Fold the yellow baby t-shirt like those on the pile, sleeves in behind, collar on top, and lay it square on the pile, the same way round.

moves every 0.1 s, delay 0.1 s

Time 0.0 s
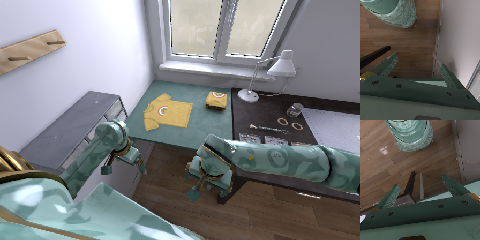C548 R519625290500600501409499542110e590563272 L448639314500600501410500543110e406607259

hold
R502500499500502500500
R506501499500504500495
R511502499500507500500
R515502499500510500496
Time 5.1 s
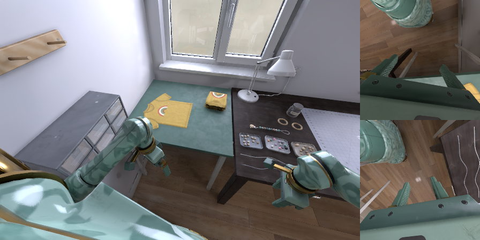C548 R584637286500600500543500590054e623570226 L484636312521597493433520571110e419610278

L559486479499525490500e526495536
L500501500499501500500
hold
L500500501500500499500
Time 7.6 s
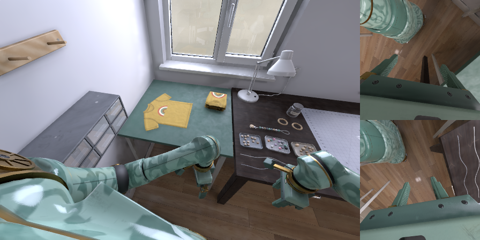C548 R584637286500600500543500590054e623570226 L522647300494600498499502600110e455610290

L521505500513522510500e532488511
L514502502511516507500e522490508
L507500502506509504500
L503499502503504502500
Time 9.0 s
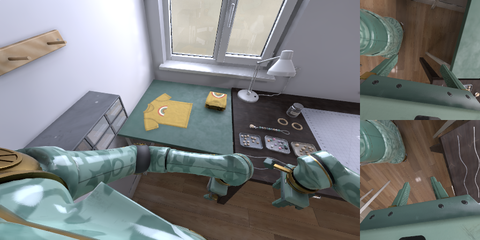C548 R584637286500600500543500590054e623570226 L530646302486597521538486591110e466595307

L483500512499511504500e497459539
L474501517498509506500e495452538
L465501523498505508500e493448535
L459500528498502508500e490446531
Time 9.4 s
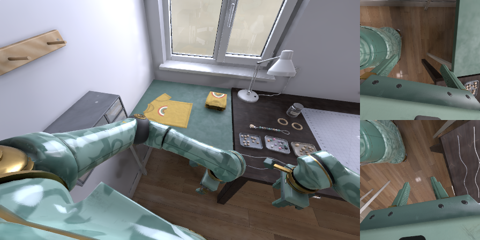C548 R584637286500600500543500590054e623571226 L522646308483596522552490585110e464576323

L455497531498499508500e489447526
L454494533498496507500e487448521
L456492531498494506500e487452515
L462491527499493505500e488459510
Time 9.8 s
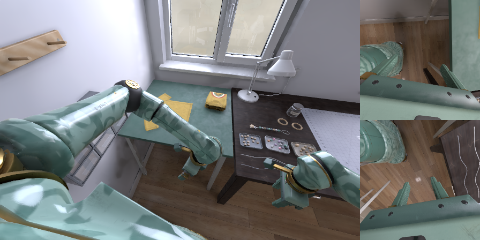C548 R584637286500600500543500590054e623570226 L502645321472594520551497586110e458554332

L468491521499493503500e490468506
L477492515500494502500e491476504
L486494509500496501500e495485502
L494498503e498493501
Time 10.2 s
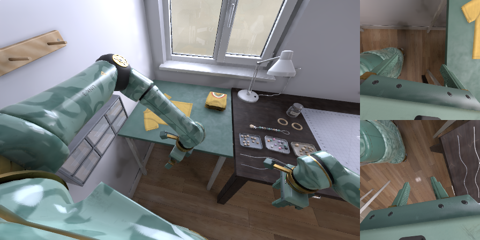C548 R584637286500600500543500590054e623571226 L490642330466593516543499590110e454544334

hold
hold
L500499500
hold
B501500501
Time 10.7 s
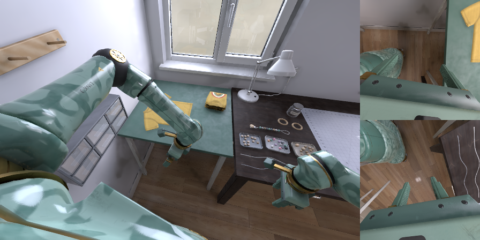C548 R584636286500600500543500590054e624570226 L489641330466593516542500591110e454543334

B504501503
B508503505
B511504507
B514505509
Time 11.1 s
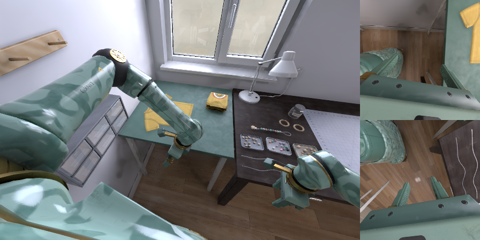C548 R584636286500600500543500590054e623570226 L489641330466593516542500591110e454543334

B517505511
B520506512
B522507514
B524508515
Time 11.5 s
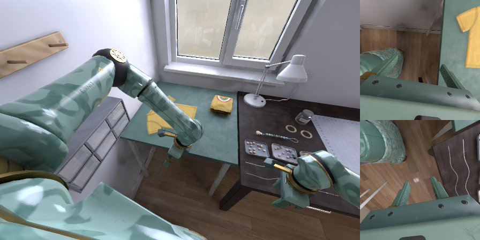C547 R584637286500600500543500590054e623570226 L489641330466593516542500591110e454543334

B526508516
B528509517
B528509518
B528510518
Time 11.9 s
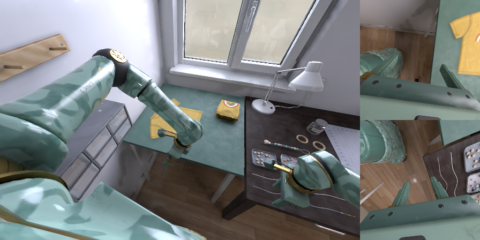C548 R584637286500600500543500590054e623570226 L489641330466593516542500591110e454543334

B528510518
B528509518
B527508518
B526508516
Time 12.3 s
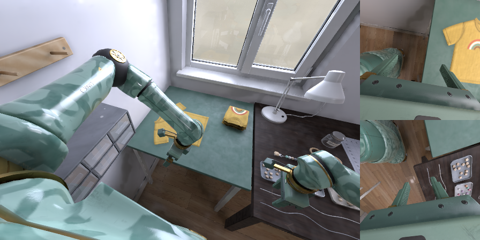C548 R584636286500600500543500590054e624570226 L489641330466593516542500591110e454543334

B525508515
B522508514
B520507513
B517505511
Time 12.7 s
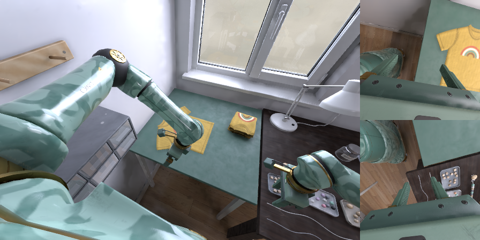C548 R584636286500600500543500590054e624570226 L489641330466593516542500591110e454543334

B514504509
B511504507
B508503505
B504501503
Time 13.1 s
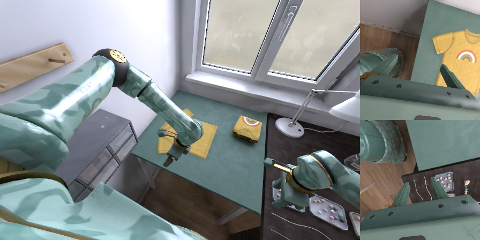C548 R584637286500600500543500590054e623570226 L489641330466593516542500591110e454543334

hold
hold
hold
hold
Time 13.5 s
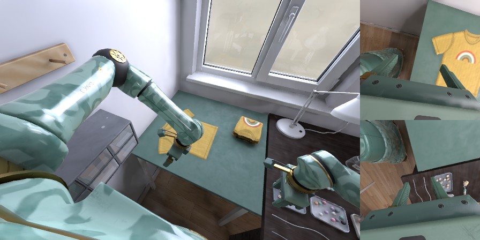C547 R584636286500600500543500590054e623570226 L489641330466593516542500591110e454543334

hold
hold
hold
B501500500
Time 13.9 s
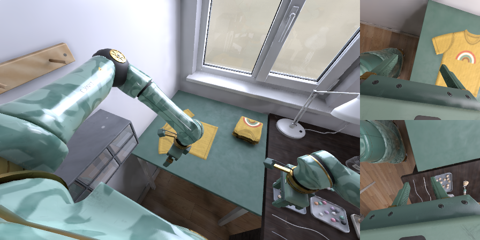C548 R584637286500600500543500590054e623570226 L489641330466593516542500591110e454543334

B503500500
B507500500
B512501500
B516501500
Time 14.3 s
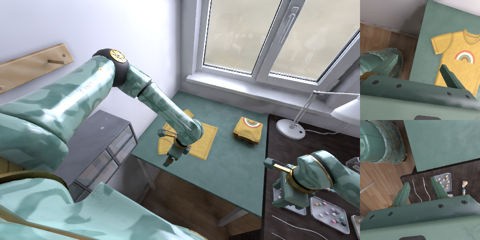C547 R584636286500600500543500590054e624570227 L489641330466593516542500591110e454543335

B519501500
B521501500
B524501500
B526501500
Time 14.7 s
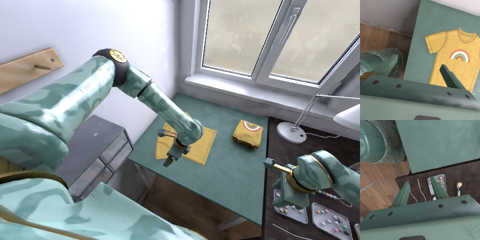C547 R584636286500600500543500590054e624570226 L489641330466593516542500591110e454543334

B527501500
B528501500
B528501501
B527501501
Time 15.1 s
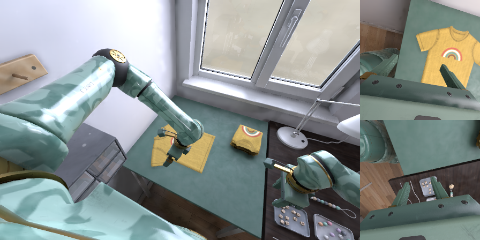C548 R584636286500600500543500590054e623570226 L489641330466593516542500591110e454543334

B525501500
B523501500
B520501500
B517501500
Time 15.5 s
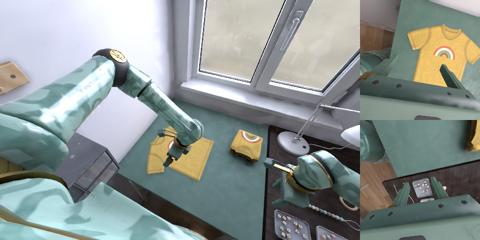C548 R584637286500600500543500590054e623570226 L489641330466593516542500591110e454543334

B514501500
B511501500
B506500500
hold
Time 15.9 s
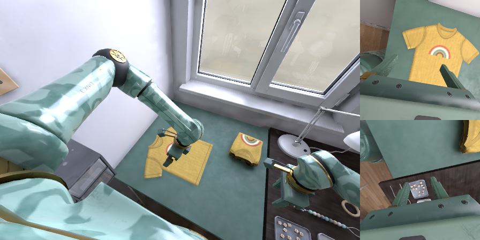C548 R584637286500600500543500590054e623570226 L489641330466593516542500591110e454543334

hold
hold
hold
hold
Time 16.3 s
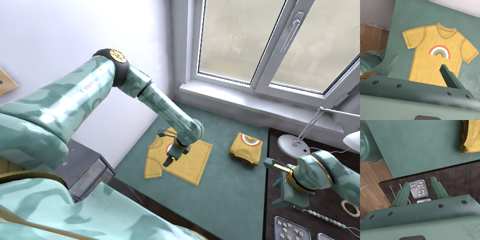C548 R584636286500600500543500590054e624570226 L489641330466593516542500591110e454543334

hold
hold
R495502503 L497503502500500500496
R489506507501500501500 L494507505500500500489e491512500
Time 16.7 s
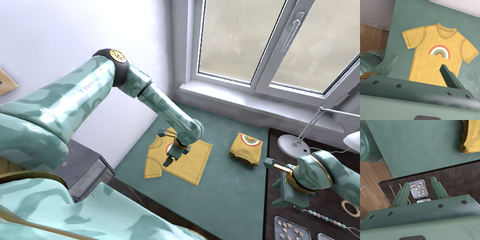C547 R583637287500600500543500590054e623571227 L489642331466593516542500591106e454543334

R483510512501500502500 L491512508e484518500
R479512515501500502500 L489514510500500500491e481521499
R476514516501500502500 L487516511e480522498
R474515517502500503500 L486517512501500500491e480521497
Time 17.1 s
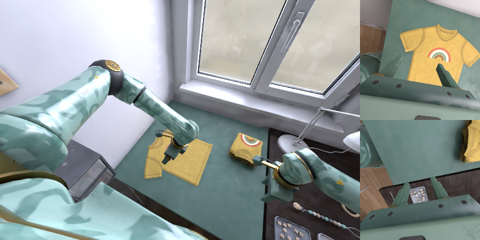C548 R575642293497600501543500590054e618576233 L485648335466593515542501591090e447552334

R473516517502500503500 L485518512e483517497
R473516517502500502500 L486517512500500499492
R474517517502500502500 L486516511
R474517517502500503500e483508518 L486516510501500500491
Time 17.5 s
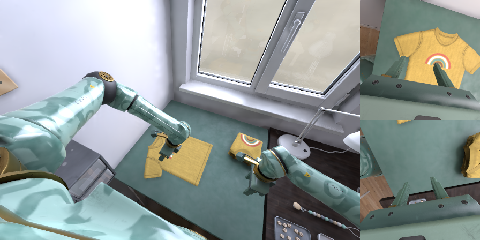C548 R563649300493600503543500590054e610582241 L478655340466593515542500591073e441558332

R474517516502500503500e482507518 L486516511
R475516516502500503497 L487515511500501500492
R474517516502500503497 L487515510
R474517516 L486515510
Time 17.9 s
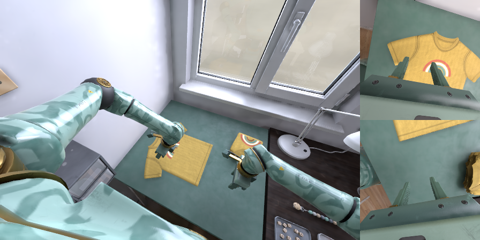C548 R552657307488599505543500591051e601586248 L473662344466593516543500590056e438562331

R475517516501500501500 L486514510
R475518516e474504518 L487514510501500500497
R475518515 L487514509
R475518515 L487514509
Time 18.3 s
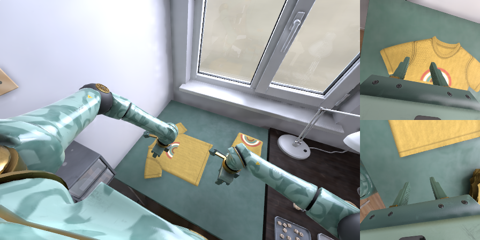C548 R541665314487599505543500590051e589589255 L467669349466593516543500590053e436566329

R475519514e469503516 L486513509
R475519514e468501516 L486512509
R477517514 L487512508
R479516512 L489511507500500499497
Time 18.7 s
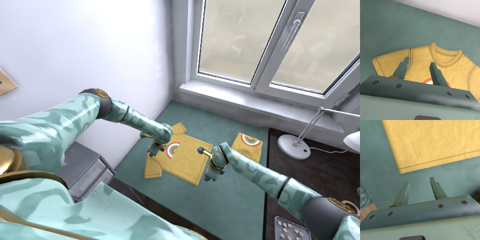C548 R530673320488599505543500590051e574590261 L461674352466593516543500590053e434569328

R483513509 L491508505
R487509506 L493505504
R494504503
hold
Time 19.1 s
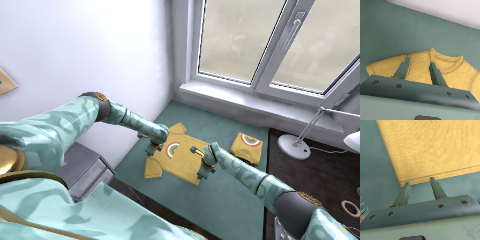C548 R524677323487599505543500591051e564591263 L458677354467593516543500590050e433571327

R501500500
L500500500
hold
R499500499
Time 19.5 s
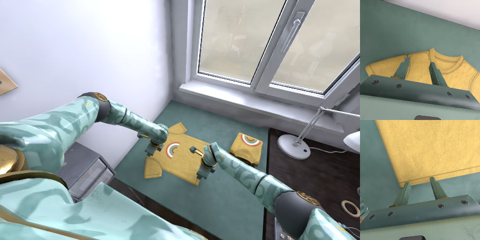C548 R524677323487599506543500591051e564591263 L458677354467593516543500590050e433571327

R499504499 L500503499
R498507498 L500507499500499501500
R497508497 L500509499
R497508498 L500509500
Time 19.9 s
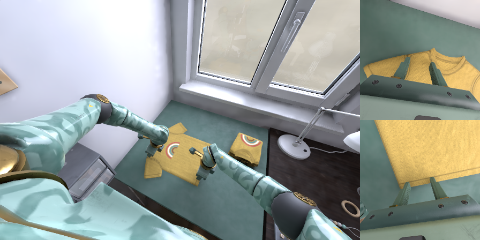C548 R524680322487599506543500590051e562592263 L458680354466593515542500591050e435573326

R499505499
R500502499 L500501500
R500500499500500500497 L500500500501500500500
R500500499500500500509
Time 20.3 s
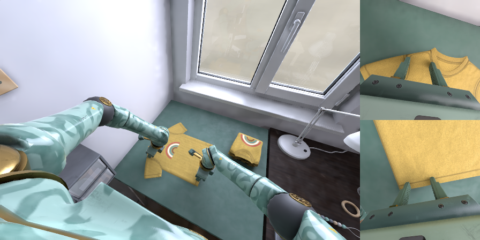C548 R523682322487599506543500591048e561592263 L458681354466593516542500591050e435574326

L500499499
L500499499
hold
R500499500
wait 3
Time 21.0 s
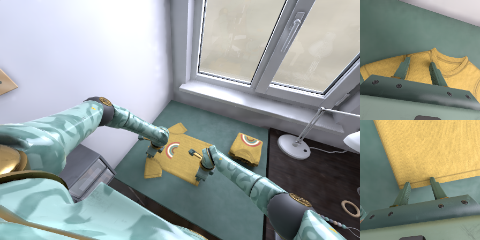C548 R523681322487599506543500590050e561592263 L458681354466592516542500591050e435574326

R500500499 L500500500
R500501499 L500501500
R500503500 L500502499
R499503500 L500502499
R500503499 L500502500
L500503500
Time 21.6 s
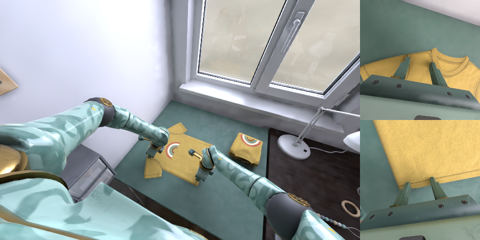C547 R523682323488599506543500590050e560592263 L458682355466592516542500591050e436575326

R500502499
R500502499500500500500
L499502500
hold
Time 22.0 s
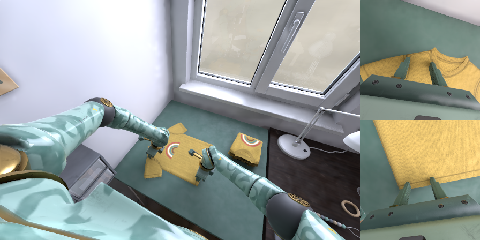C547 R523682323488599506543499591050e560593263 L458682355465592516542499591050e436575326

hold
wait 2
R500502500500500500494 L499502500499500500494
hold
L499502499500500500500
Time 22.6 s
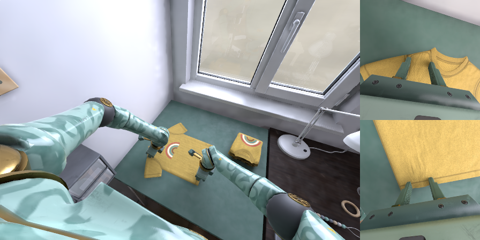C547 R523682323488599506543499591044e560593263 L458682355466593516542500591044e436575326

hold
R500502499
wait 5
L499503499
hold
L499502499
hold
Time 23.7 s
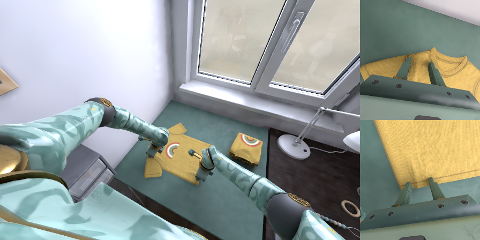C547 R523682323488599506542499591044e560593263 L458682355466592517542499591044e435574326

R500503499
hold
R500502499
hold
L499503499
hold
L499502499
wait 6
L499503499
hold
R500503500 L499502499
hold
R500502499
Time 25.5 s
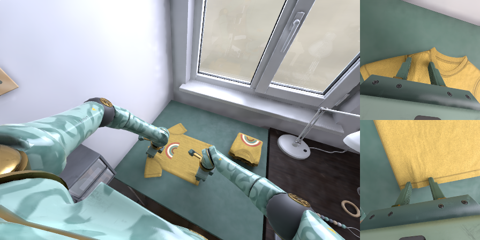C547 R523682323488599506543500591044e560592263 L458682355466592517542499591044e435575326

hold
hold
L499503499
hold
hold
L499502499
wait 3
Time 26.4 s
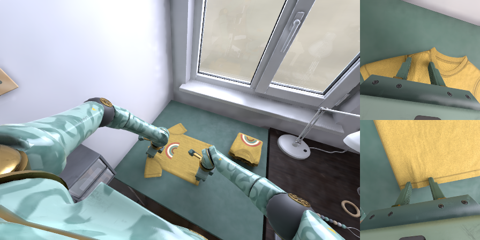C547 R523682323488599506542499591044e560593263 L458682355466592517542499591044e435574326

hold
hold
L499503499
hold
hold
L499502499
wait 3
R500503499500500500493 L499503500499500500493
hold
R500502500 L499502499
hold
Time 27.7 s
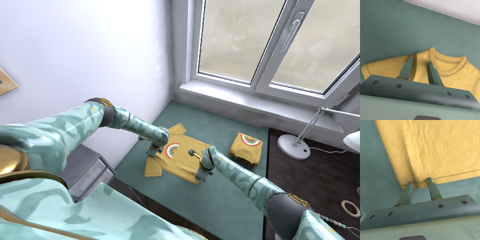C547 R523682323488599506542499591037e560593263 L458682355466593516542500591037e435575326

R500502500500500500494 L499503499500500500494
hold
R500502499500500500494 L499502499500500500494
hold
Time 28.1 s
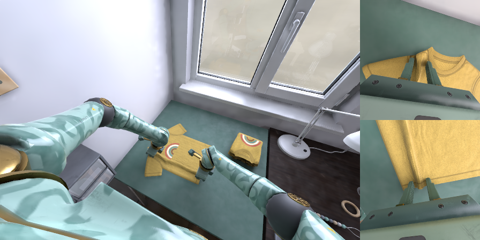C547 R523682323488599506542499591025e560593263 L458682355466593517542499591025e435575326

hold
hold
R500503499 L499503499
hold
hold
R500502499 L499502499
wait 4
L499503499
hold
hold
L499502499
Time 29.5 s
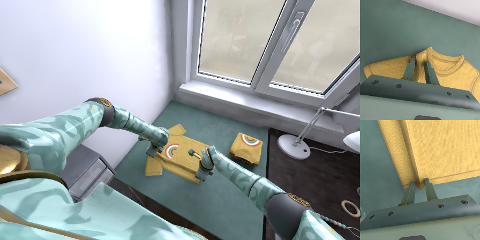C547 R523682323488599506542499591025e560593263 L458682355466592517542499591025e435575326

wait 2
L499503499
hold
L499502499
R500503500
hold
R501502499
L499503500
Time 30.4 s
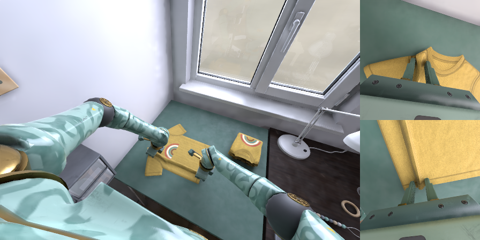C547 R523682323488599506542499591025e560592263 L458682355466593517542499591025e435575326

hold
hold
L499502499
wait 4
L499503499
R500503499
hold
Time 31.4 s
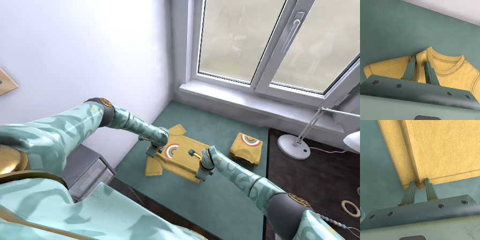C547 R523682323488599506542499591025e560593263 L458682355466593517542499591025e435575326

L499502500
hold
R500502499
L499503499
hold
L499502499
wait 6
L499503499
hold
R500503500
R500503500500500500493 L499502500499500500493
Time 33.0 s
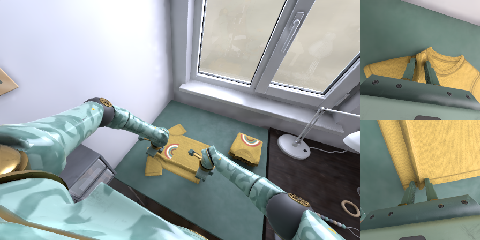C547 R523682323488599506542499591025e560592263 L458682355466593517542499591025e435575326

hold
R501502499500500500494 L499503500500500500494
hold
R501502500500500500496 L499502499500500500496
